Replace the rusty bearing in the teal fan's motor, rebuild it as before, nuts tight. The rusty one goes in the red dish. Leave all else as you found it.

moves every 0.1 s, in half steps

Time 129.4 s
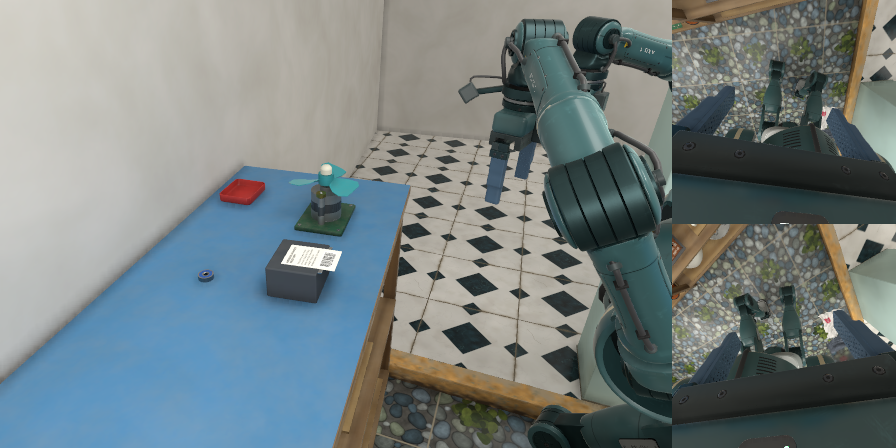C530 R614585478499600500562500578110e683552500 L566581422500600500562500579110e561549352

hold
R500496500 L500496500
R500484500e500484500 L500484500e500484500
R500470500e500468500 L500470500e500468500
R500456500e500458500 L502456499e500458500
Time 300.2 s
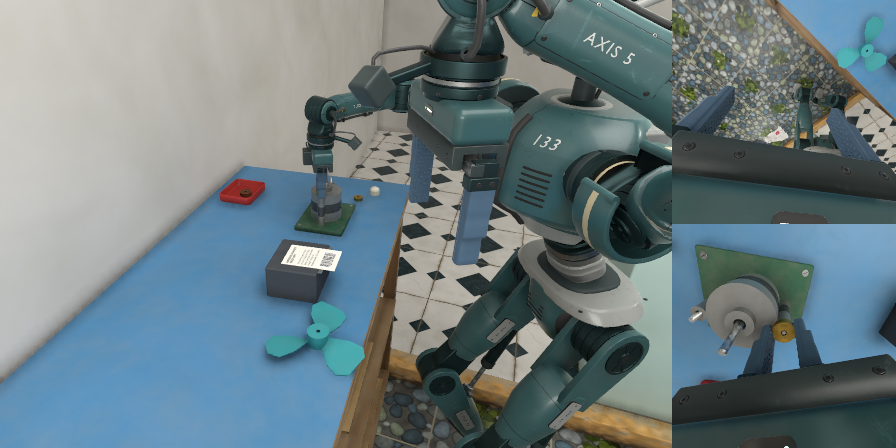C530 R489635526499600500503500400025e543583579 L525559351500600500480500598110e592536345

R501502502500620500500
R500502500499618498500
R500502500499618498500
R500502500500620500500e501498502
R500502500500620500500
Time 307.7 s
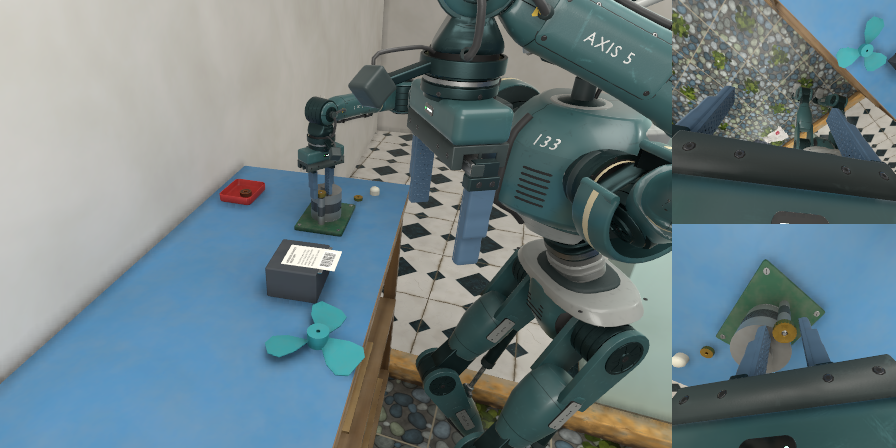C530 R489635526500600499421499439035e543584579 L525559351500600500480500598110e592536345

R499498498500376500500
R500500500500376500500
R500500500500378500500
R500500500500378500500e503496503
R500500500500378500500
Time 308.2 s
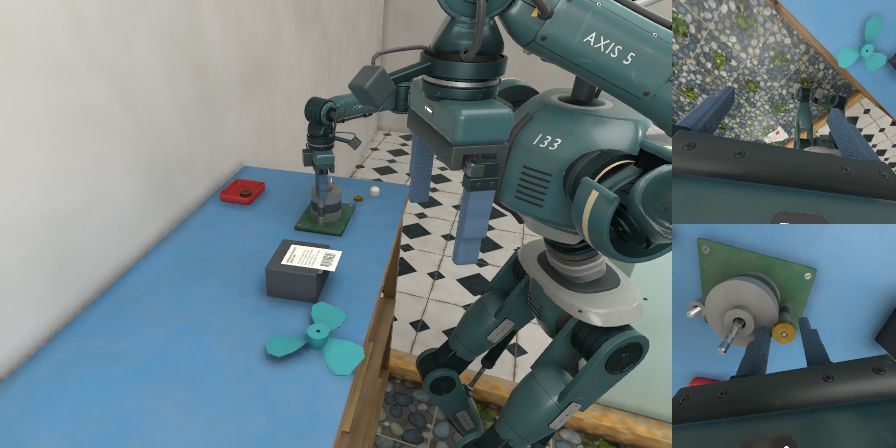C530 R489635526500600500532500405035e543584578 L525559351500600500480500598110e592536345

R500500500500378500500
R500500500500378500500
R500500500500378500500
R500500500500378500500e501496502
R500500500500378500500
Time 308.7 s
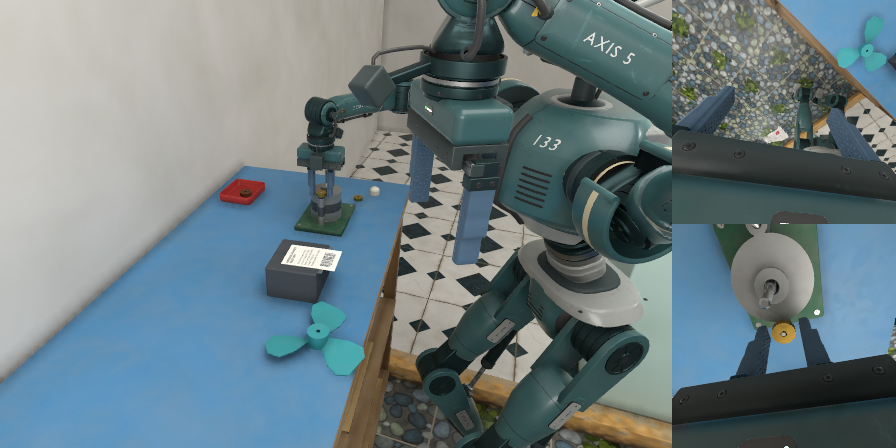C530 R489635526500600500597500475035e543584578 L525559351500600500480500598110e592536345

R500500500500378500500
R500500500500376500500
R500500500500376500500
R500500500500378500500e501496502
R500500500500378500500
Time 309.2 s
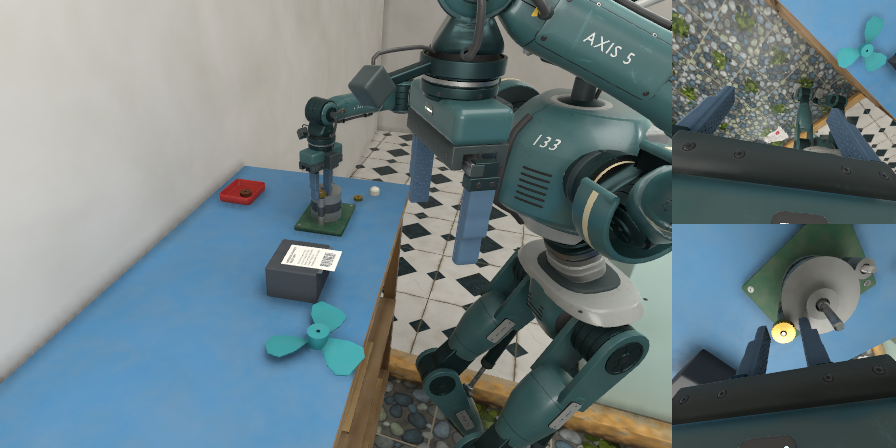C530 R489635526499600500556501583035e543583579 L525559351500600500480500598110e592536345

R500500500500378500500
R500500500500386500465
R500500500500424500500
R500500500500474500500
R500500500500540500500
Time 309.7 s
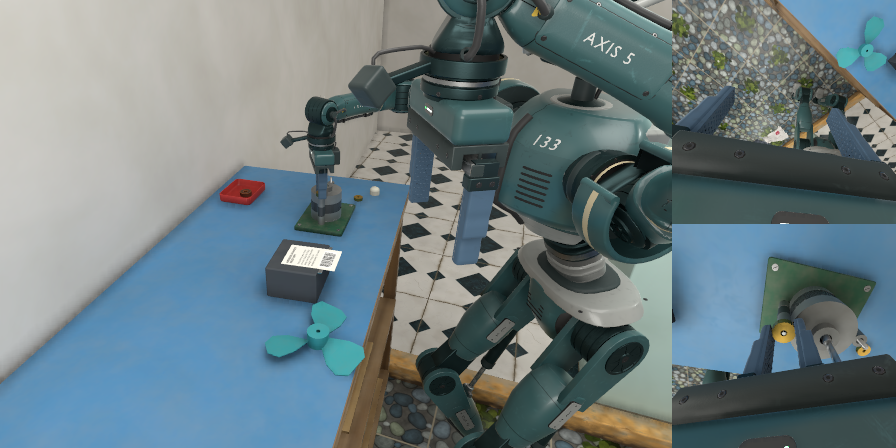C530 R489635526499600499482500598024e543584579 L525559351500600500480500598110e592536345

R500500500500594500500e500496500
R500500500500618500500
R500500500500622500500
R500500500499624498500
R500500500499624498500
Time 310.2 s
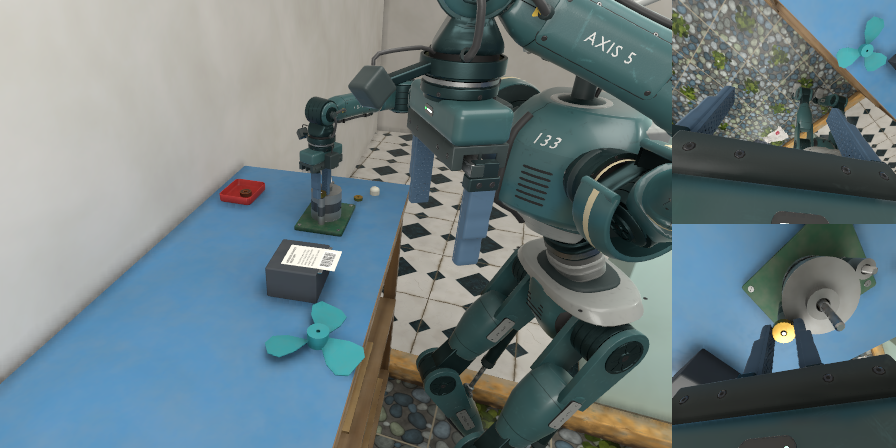C530 R489635526499600500572501569024e543584578 L525559351500600500480500598110e592536345

R500500500500624500500e501498502
R501500502500624500500
R501500502500624500500
R501500502500622500500
R501500502500622500500e501498502
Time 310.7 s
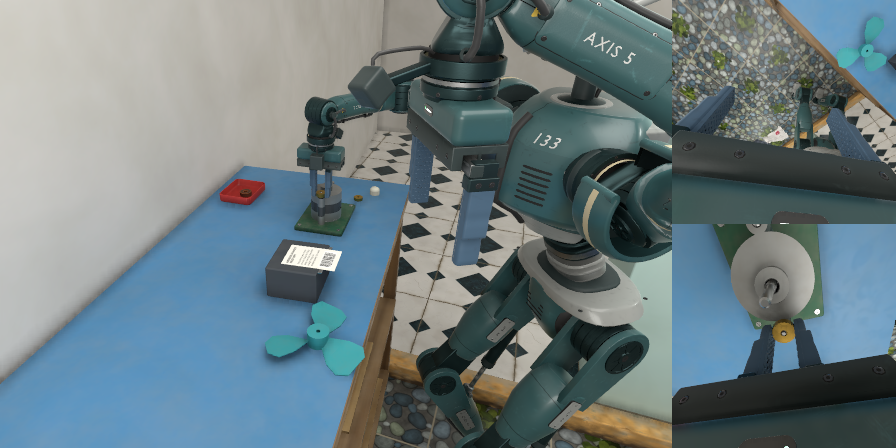C530 R489635526499600500594501465024e543584578 L525559351500600500480500598110e592536345

R501500502500624500500
R501500502500624500500
R501500502500624500500
R501500502500624500500e503496503
R501500502500622500500
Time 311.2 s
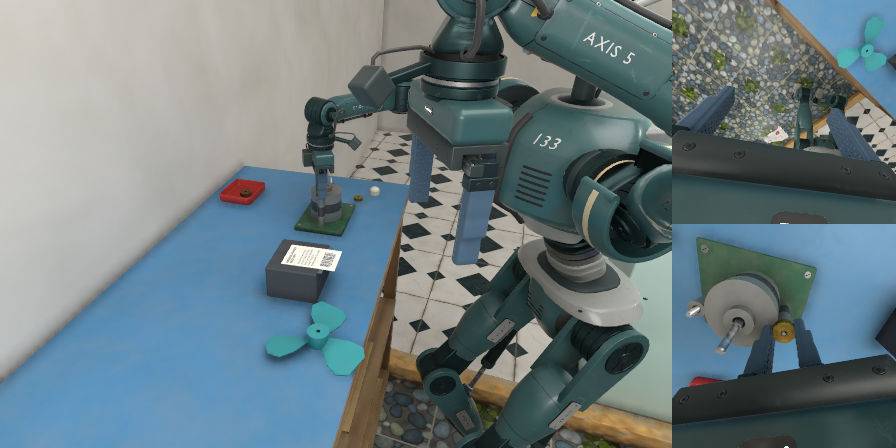C530 R489635526499600500509500400024e543584578 L525559351500600500480500598110e592536345

R503500500500622500500
R503500500500624500500
R503500500500624500500
R502500499500622500500
R502500499500622500500e501498502
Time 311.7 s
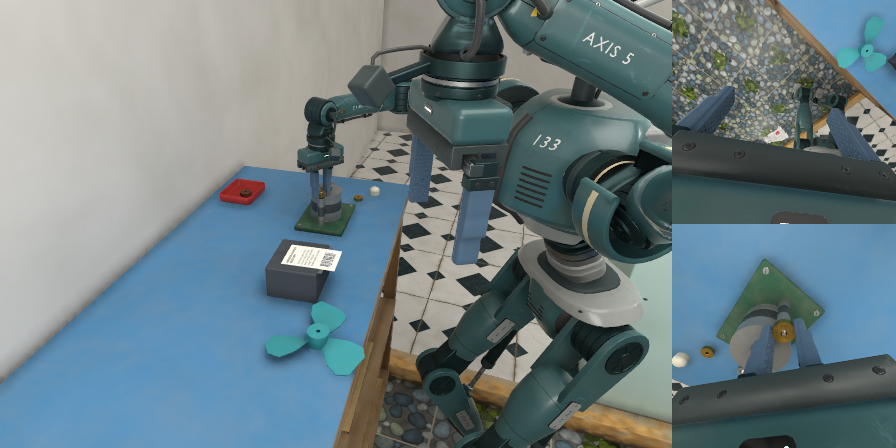C530 R489635526500600500421500439024e543584578 L525559351500600500480500598110e592536345

R502500499500624500500
R502500499500624500500
R500500500500614500500
R500500500500572500500
R500500500500528500500
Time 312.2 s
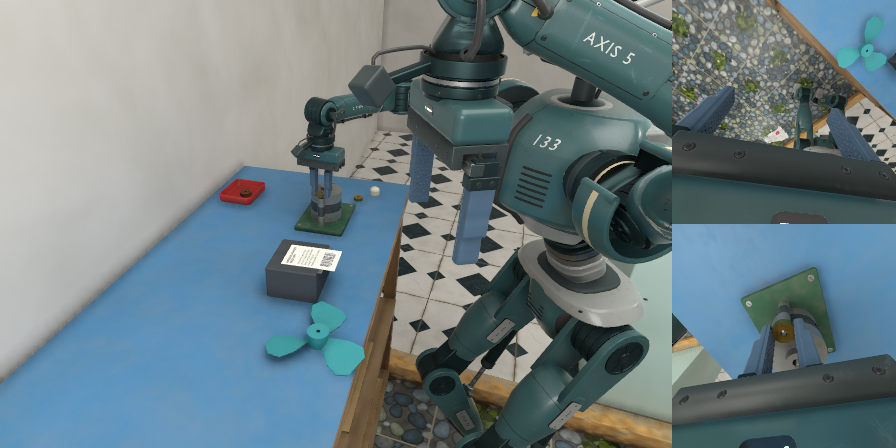C530 R489635526500600500409500542024e543585578 L525559351500600500480500598110e592536345

hold
hold
R500500500500452500511e503492503
R500500500500402500500
R500500500500378500500
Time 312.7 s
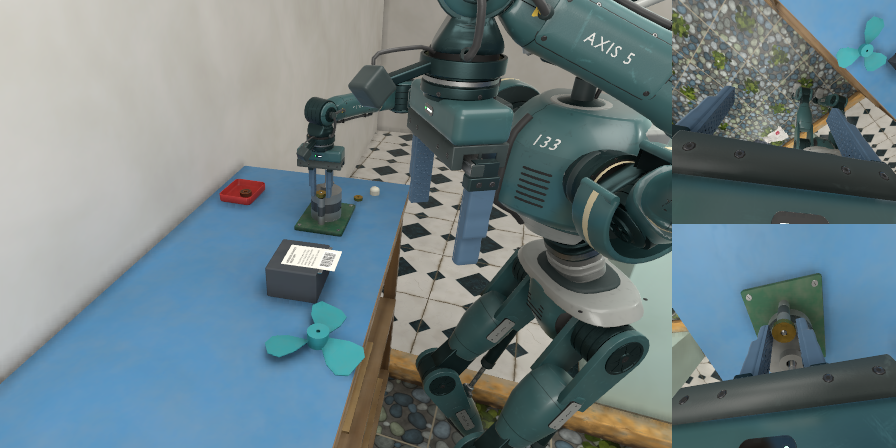C530 R489635526500600500401500512034e543584578 L525559351500600500480500598110e592536345

R500500500500378500500
R500500500500378500500
R500500500500378500500
R500500500500378500500
R500500500498376501500e501494502
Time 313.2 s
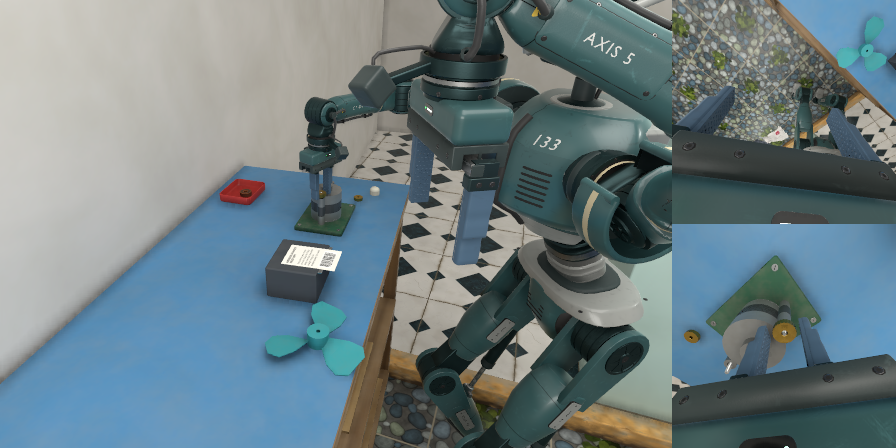C530 R489635526500600500446500416035e543584578 L525559351500600500480500598110e592536345

R500500500500376500500
R500500500500378500500
R499500498500378500500
R500500500500378500500
R500500500500378500500
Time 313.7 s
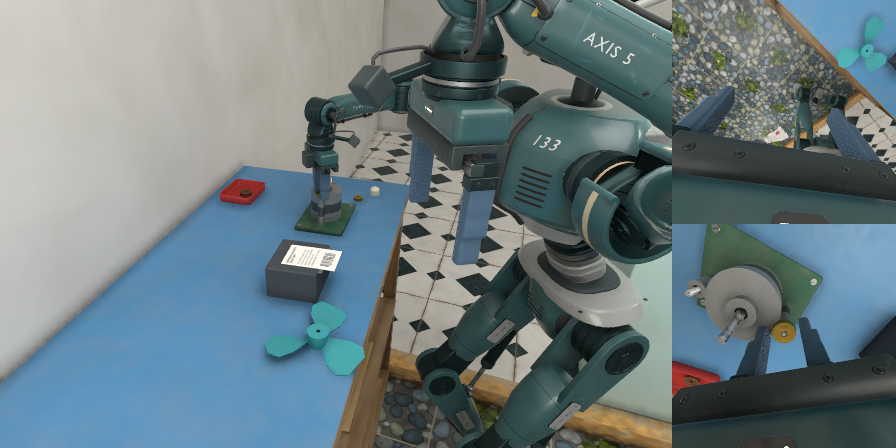C530 R489635526500600500552500414035e543584578 L525559351500600500480500598110e592536345

R500500500500378500500e501494502
R500500500500378500500
R500500500500378500500
R500500500500378500500
R500500500500376500500
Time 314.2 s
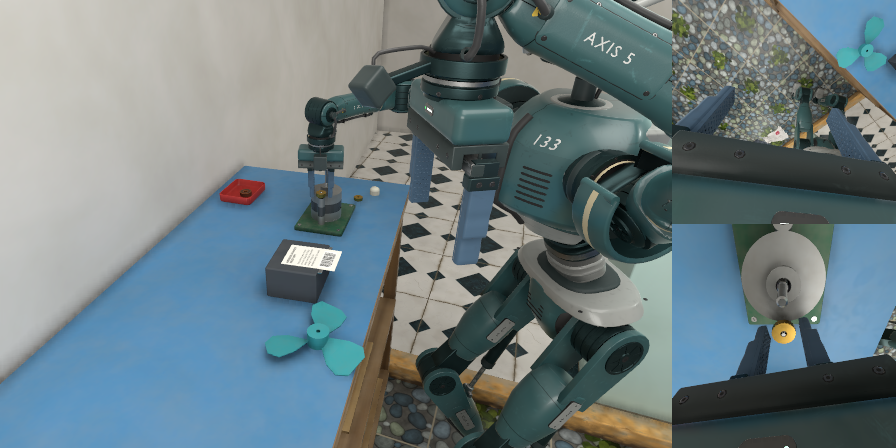C530 R489635526499600500600501508035e543583579 L525559351500600500480500598110e592536345

R500500500500376500500
R500500500500378500500
R500500500500378500500e501496502
R500500500500378500500
R500500500500378500500
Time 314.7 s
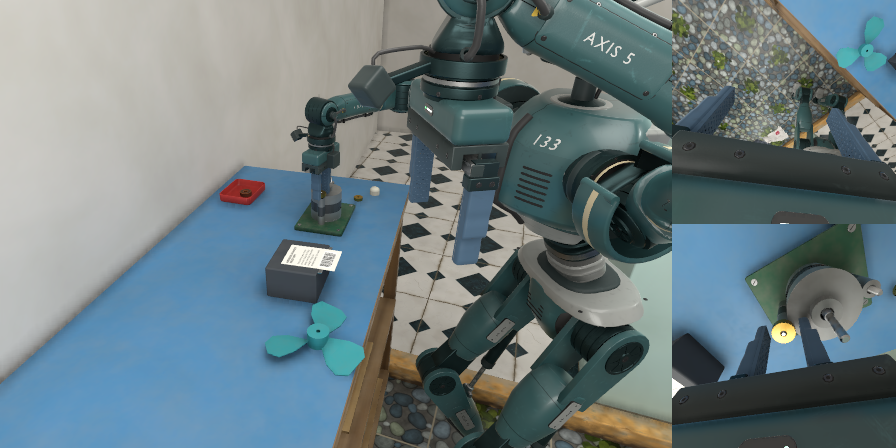C530 R489635526499600500536501593035e543583579 L525559351500600500480500598110e592536345

R500500500500384500465
R500500500500424500500
R500500500500474500500
R500500500502540499500
R500502500502594499500e496494498
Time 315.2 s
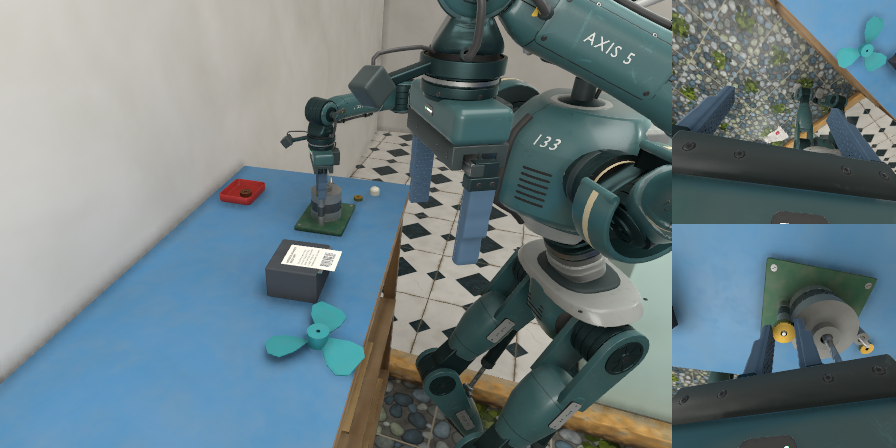C530 R489635526500600499493500600024e543584578 L525559351500600500480500598110e592536345

R500502500500620500500
R500500500500624500500
R500500500500622500500
R500500500500622500500
R500502500500624500500
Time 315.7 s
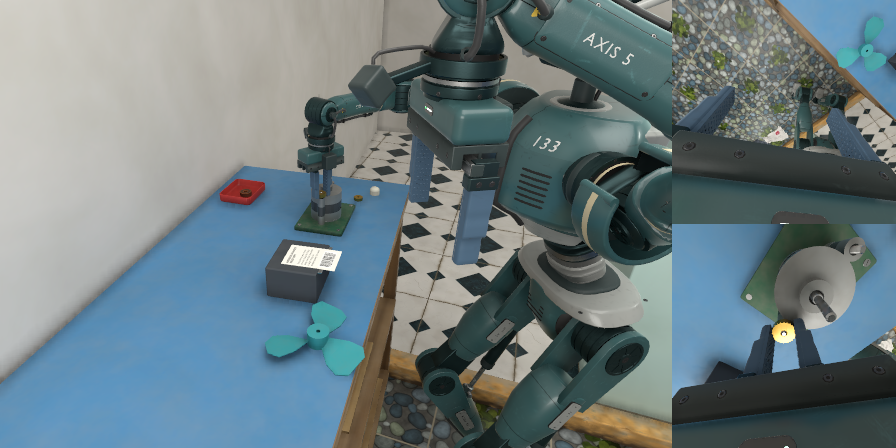C530 R489635526500600500586501552024e543584578 L525559351500600500480500598110e592536346

R500502500500624500500e500496500
R501502502500622500500
R501502502500624500500
R501502502500624500500
R501500502500624500500
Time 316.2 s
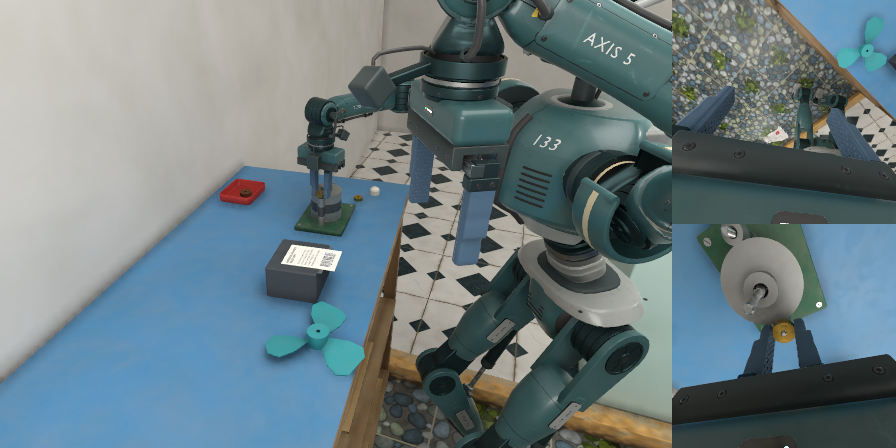C530 R489635526499600500583500445024e543584578 L525559351500600500480500598110e592536345

R501500502500622500500
R501502502500622500500e501496502
R501502502500624500500
R501502502500624500500
R501500502499624498500
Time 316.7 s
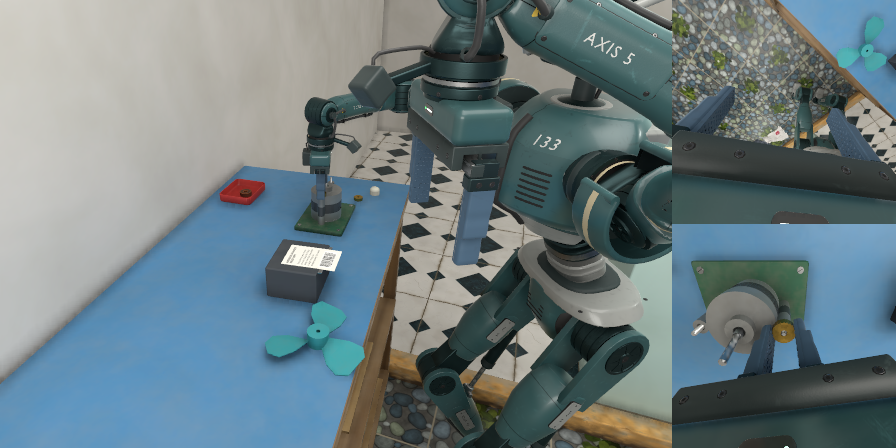C530 R489635526499600500487500401024e543584578 L525559351500600500480500598110e592536345

R500500500500624500500
R500500500500624500500
R500500500500622500500e501498502
R500502500500622500500
R500502500500624500500
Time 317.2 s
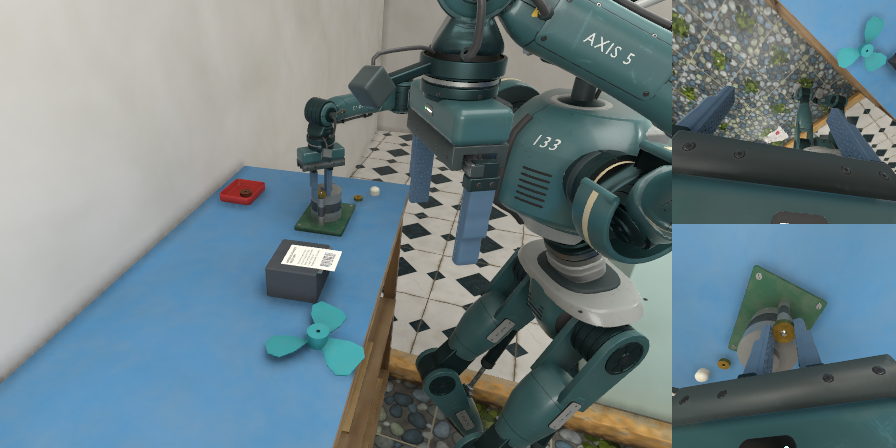C530 R489635526500600500405500469024e543584578 L525559351500600500480500598110e592536345

R500502500500624500500
R500502500500614500500
R500502500500572500500
R500500500500528500500e501494502
hold
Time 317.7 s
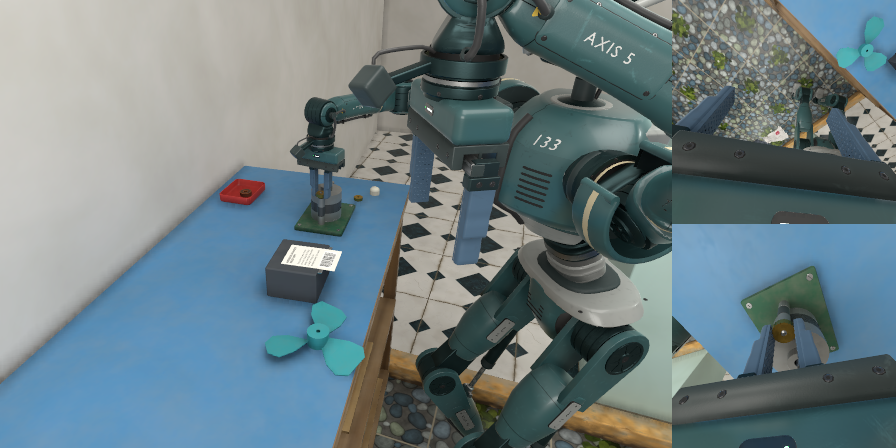C530 R489635526500600500410500544024e543584578 L525559351500600500480500598110e592536345

hold
R500500500500450500511
R500500500500402500500
R500500500500380500500
R500500500500378500500
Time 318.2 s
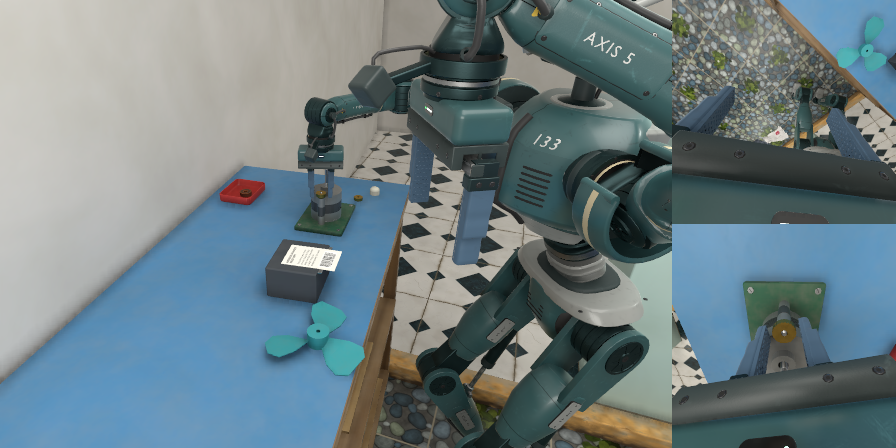C530 R489636526500600500401500490035e543584578 L525559351500600500480500598110e592536345

R500500500500376500500
R500500500500378500500e503494503
R500500500500378500500
R500500500498378501500
R500500500500378500500
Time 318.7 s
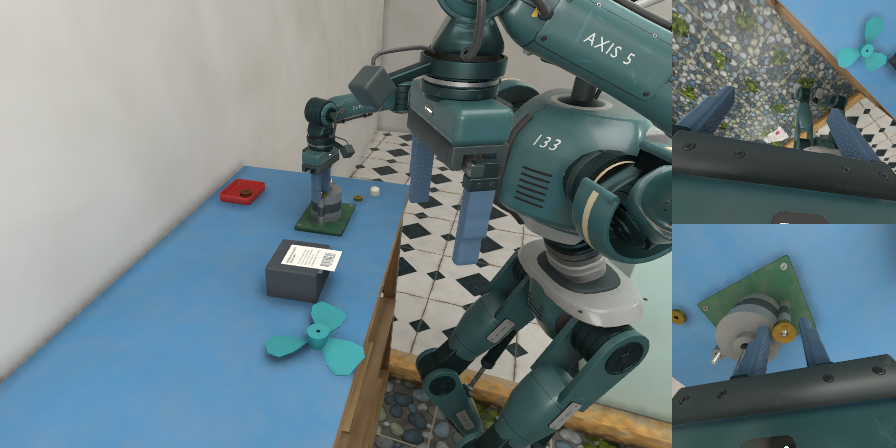C530 R489636526500600500466500406035e543584578 L525559351500600500480500598110e592536345

R500500500500378500500
R500500500500376500500
R500500500500376500500e501496502
R500500500500378500500
R500500500500378500500
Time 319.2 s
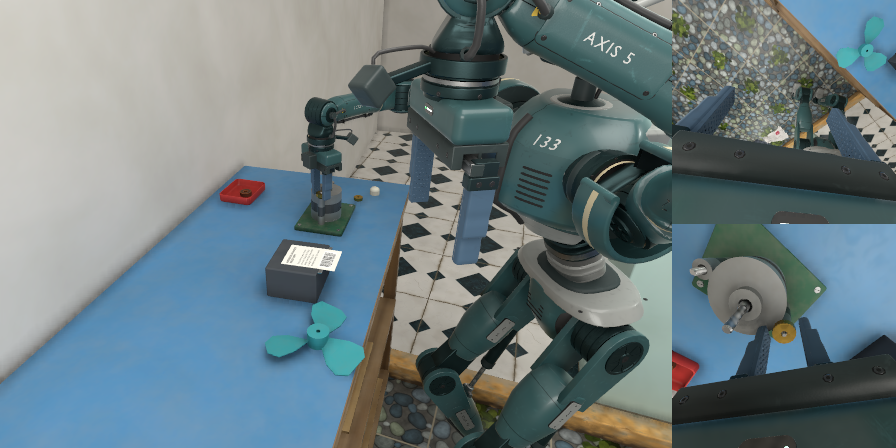C530 R489635526500600500561500421035e543584578 L525559351500600500480500598110e592536345

R500500500500378500500
R500500500500378500500
R500500500500378500500e501496502
R500500500500378500500
R500500500500378500500
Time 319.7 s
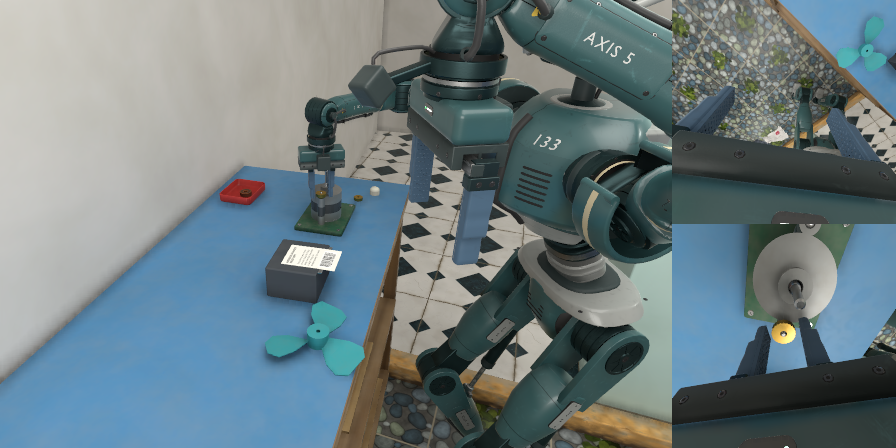C530 R489635526499600500595501530035e543583579 L525559351500600500480500598110e592536345

R500500500500378500500
R500500500500376500500
R500500500500376500500e501496502
R500500500500378500500
R500500500500386500465
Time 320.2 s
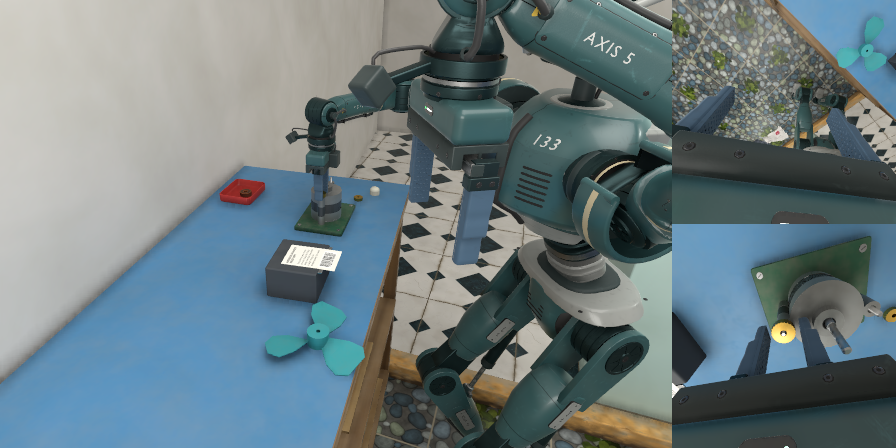C530 R489635526499600500514501599035e543583579 L525559351500600500480500598110e592536345

R500500500500424500500
R500500500500474500500
R500500500500540500500
R500500500500590500500
R500500500500614500500e500498500
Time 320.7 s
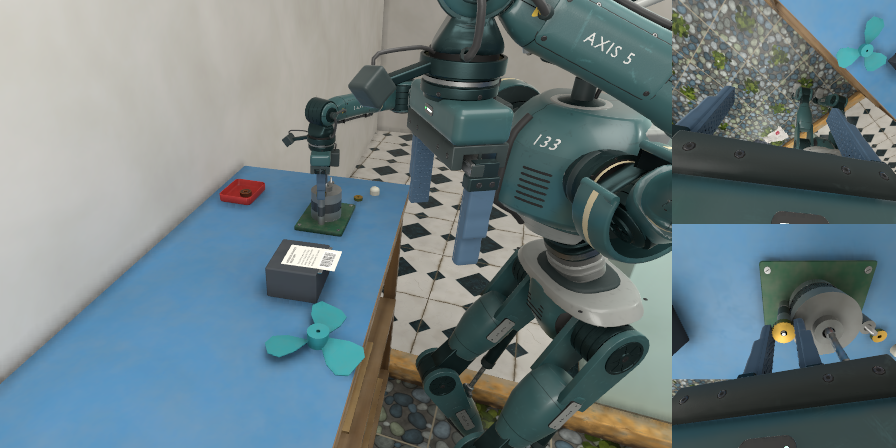C530 R489636526499600499513501599024e543584579 L525559351500600500480500598110e592536345

R500500500500620500500
R500500500500620500500
R500500500499618498500
R500500500499618498500e501498502
R501500502500620500500
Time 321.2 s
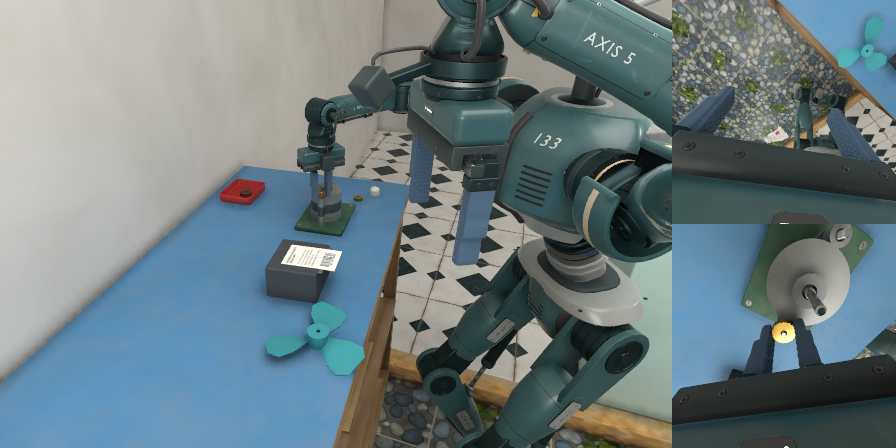C530 R489636526499600499593501536024e543584579 L525559351500600500480500598110e592536345

R501500502500620500500
R501500502500620500500
R501500502500620500500
R501500502500620500500e501498502
R501500502499618498500
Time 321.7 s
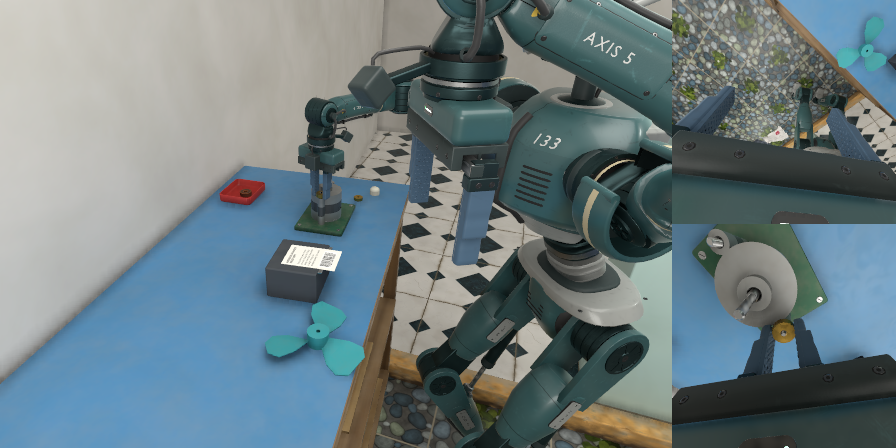C530 R489636526499600500575501434024e543584578 L525559351500600500480500598110e592536345

R501500502499618498500
R501500502499620498500
R501500502500620500500e501498502
R503500500500620500500
R503500500499620498500
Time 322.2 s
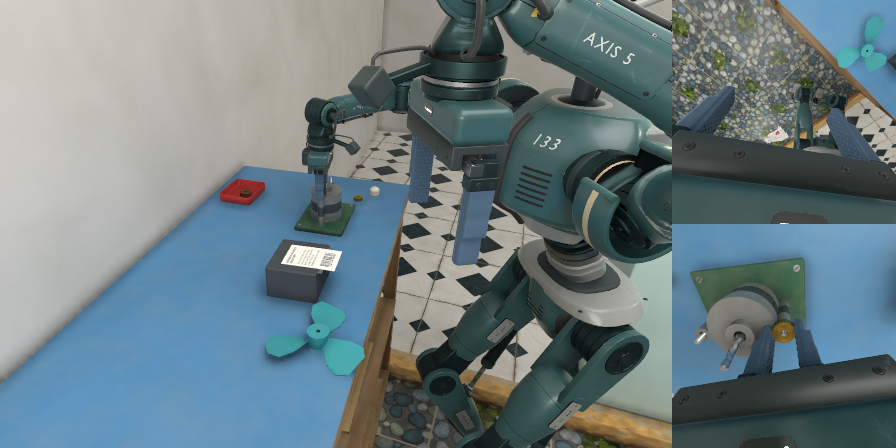C530 R488636526499600500477500403024e543584578 L525559351500600500480500598110e592536345

R503500500499618498500
R503500500500618500500e501498502
R502500499500620500500
R502500499500622500500
R500500500500624500500
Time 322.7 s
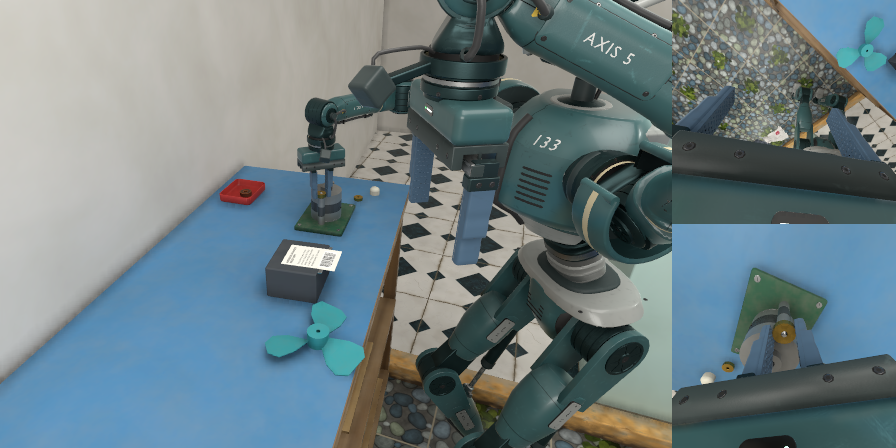C530 R489636526499600500403499474025e543584578 L525559351500600500480500598110e592536345

R501502502500614500500
R501500502499574498500e501494502
R501500502499530498500
hold
hold
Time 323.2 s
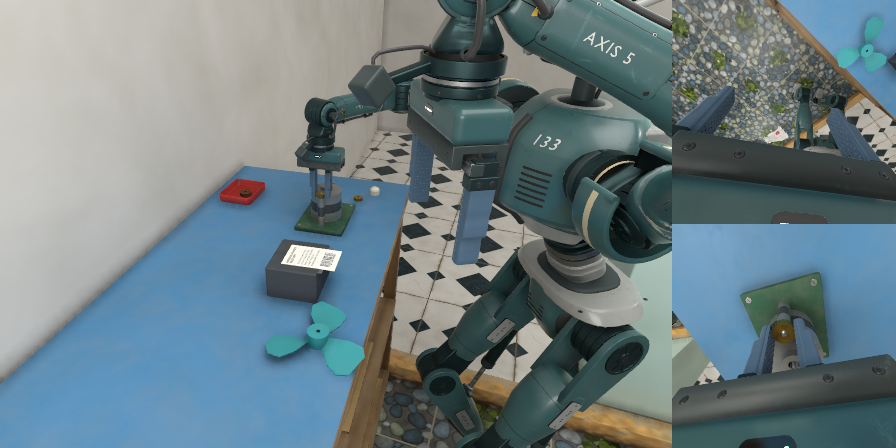C530 R489636526500600499404500528024e543584579 L525559351500600500480500598110e592536345

R500500500500514500500
R500500500500528500500
R500500500500522500500
R500500500500510500500
hold
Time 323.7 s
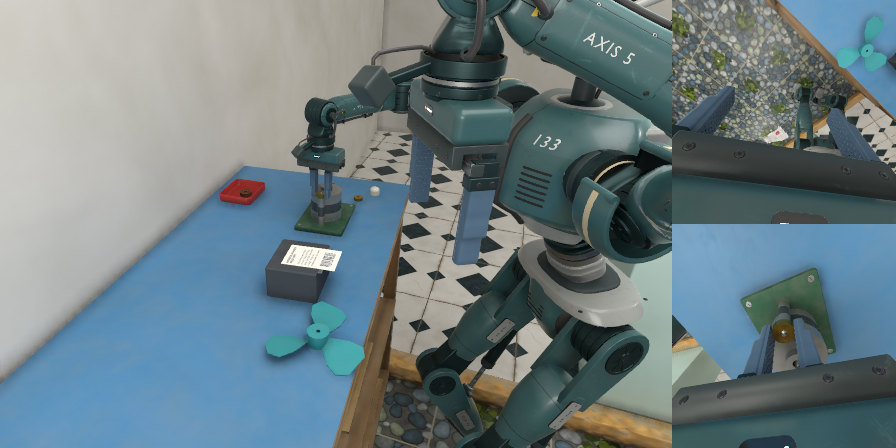C530 R489636526500600499408500539024e543584579 L525559351500600500480500598110e592536345

hold
R500500500500502500511
hold
hold
hold
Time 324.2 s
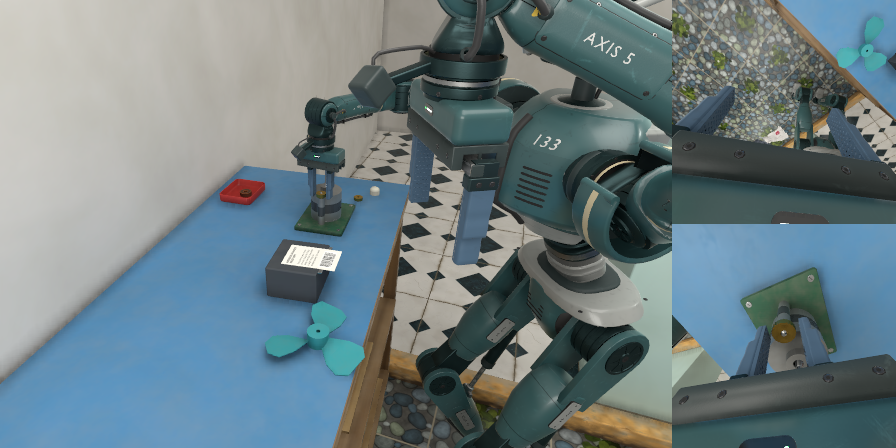C530 R489636526500600500408500540035e543584579 L525559351500600500480500598110e592536345

R500492500
R500478500
R503454503500494500500
R506426508500480500500
R516408526500458500500
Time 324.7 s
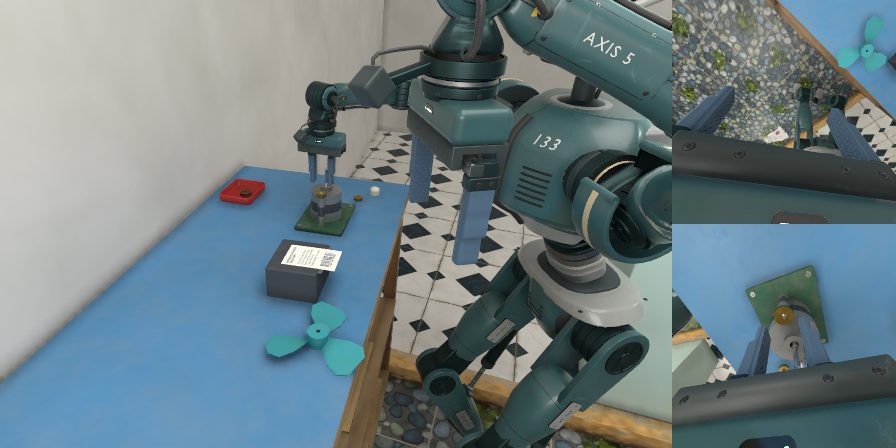C530 R490624527499600499405500530035e543581579 L525559351500600500480500598110e592536345

R532406549500430500500
R547424570500412500500
R559452588500406500500
R564486597502406499500
R567514601502406499500
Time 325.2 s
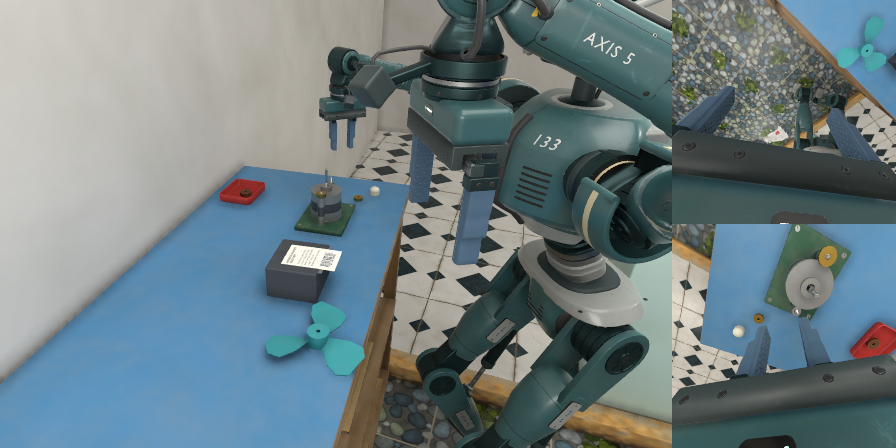C530 R503611549499600500412499453035e560578589 L525559351500600500480500598110e592536345

R559546591500404500500
R549576576500404500500
R538598556500404500500
R527612540500406500500e553502508
R517612525500410500500e527504504
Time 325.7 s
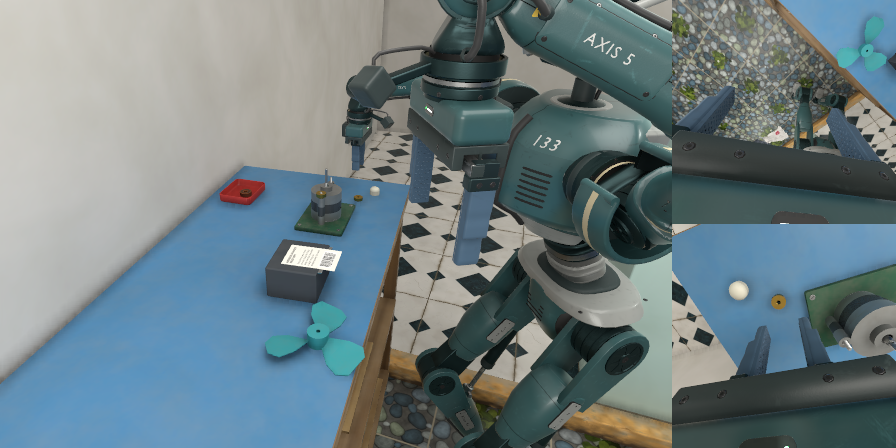C530 R514634565500600499477499403035e583578595 L525559351500600500480500598110e592536345

R509606514500418500500e507502502
R504584507501434502500e498500501
R503558503501456502500
R500530500500476500500
R500512500500490500500
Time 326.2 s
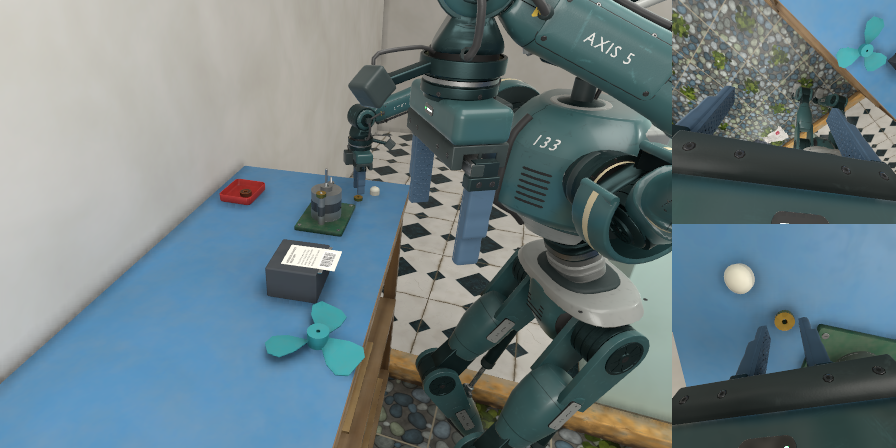C530 R515651567500600500521500402035e583579595 L525559351500600500480500598110e592536345

hold
hold
hold
R500512500
R500526500
R500536500
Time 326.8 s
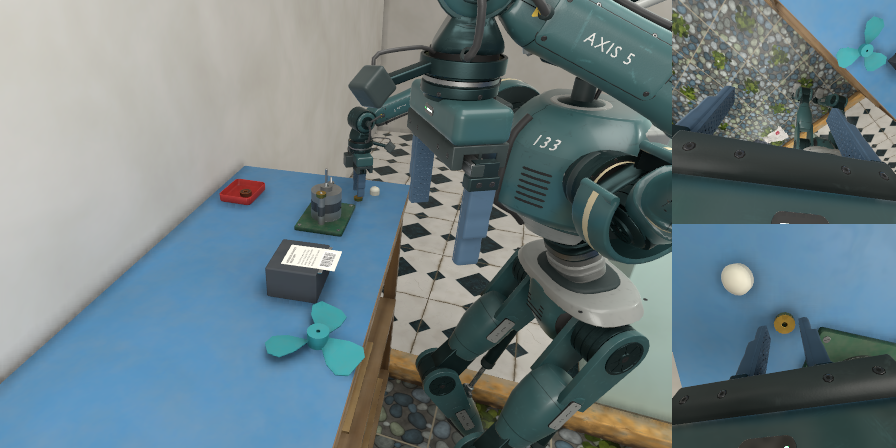C530 R515653567500600500522500402035e582579595 L525559351500600500480500598110e592536345

R500534500
R500520500
hold
hold
R500500500500500500465
hold
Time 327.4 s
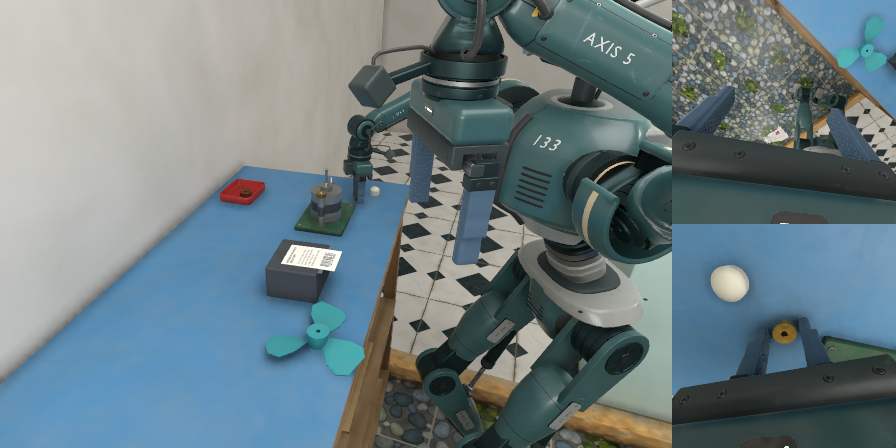C530 R515658567500600500521500402035e581579595 L525559351500600500480500598110e592536345

hold
hold
hold
hold
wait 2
R499484498500500500507
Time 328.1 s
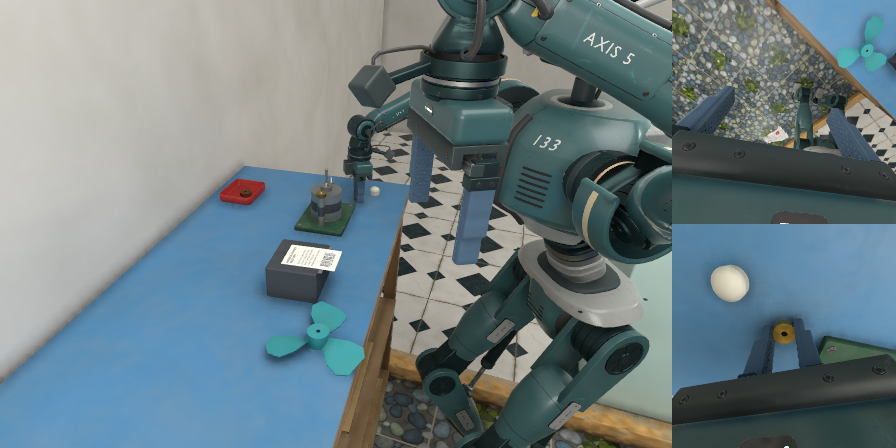C530 R515658567500600500521500402024e581579595 L525559351500600500480500598110e592536345

R499466498500494500500
R496452498498462501500
R493446495500426500500
R491446492500398500500
R486448489500386500500
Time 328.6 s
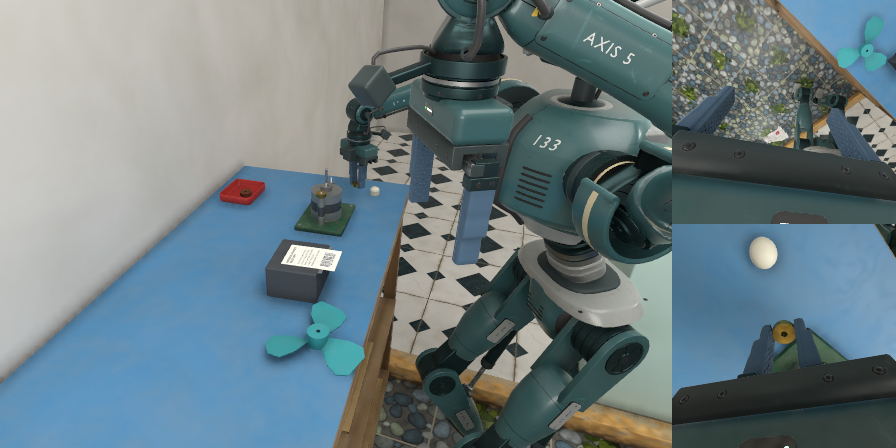C530 R513645565499600500571500430025e582579595 L525559351500600500480500598110e592536345

R481450487500382500500
R479452484500380500500
R475456479500380500500
R473458476500380500500
R469462474500380500500
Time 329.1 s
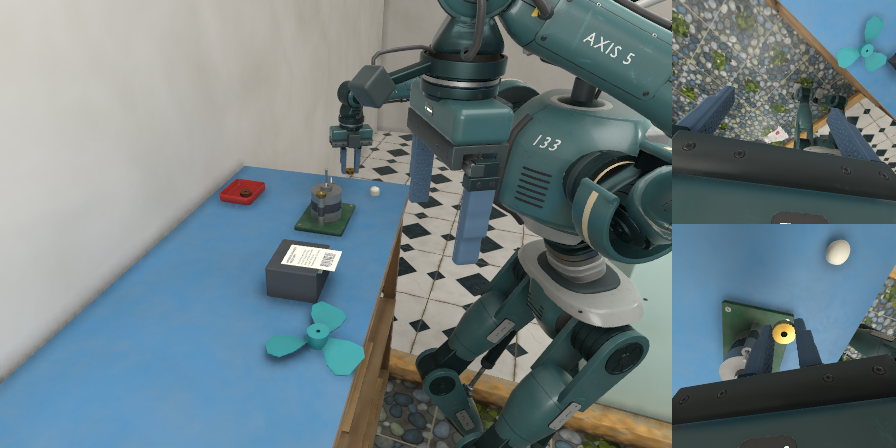C530 R508634561500600500598500520025e576579594 L525559351500600500480500598110e592536345

R466466474500380500500
R463470471500380500500
R462474469500380500500e452500485
R461484468500380500500e453496484 Le503496497
R462496469500386503500
